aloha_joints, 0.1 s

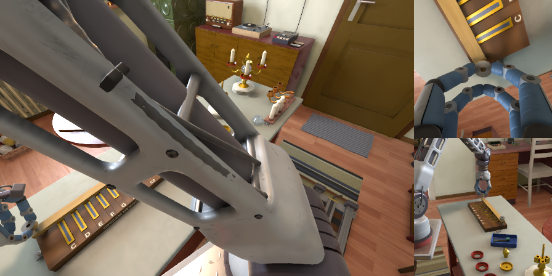R joints -52 32 100 0 48 -120, 657 448 83, -1 0 -100, -99 14 1, 19, tips 19 -17 145, 18 18 146, -18 5 141, -18 -5 141. Torso joints 299. Base. Camera 312 147 514, 60 -37 -71, -53 -85 0
[-0.914, 0.566, 1.741, 0.005, 0.844, -2.090, 0.15, 0.019, -0.017, 0.145, 0.018, 0.018, 0.146, -0.018, 0.005, 0.141, -0.018, -0.005, 0.141, 0.299, 0.000, 0.000, 0.000]

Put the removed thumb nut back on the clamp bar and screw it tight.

[-0.911, 0.577, 1.730, 0.002, 0.840, -2.092, 0.03, 0.018, 0.008, 0.133, 0.018, -0.019, 0.126, -0.018, -0.017, 0.128, -0.018, 0.017, 0.127, 0.299, 0.000, 0.000, 0.000]
